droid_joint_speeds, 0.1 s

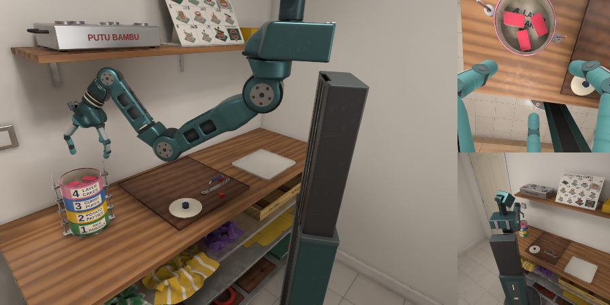R joints 2 49 95 21 -106 150, 623 5 361, 11 -9 -99, -79 -62 -3, 103, tips 0 -61 153, 51 30 152, -51 30 152. Torso joints 805. Base. Camera 51 786 760, 14 -90 -42, -99 -17 4

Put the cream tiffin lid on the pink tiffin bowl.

[0.19, -0.32, 0.35, 0.19, -0.06, -0.03, 0.55, 0.000, 0.000, 0.000, 0.013, 0.008, -0.001, -0.014, 0.008, -0.001, 0.000, 0.000, 0.000, 0.00]
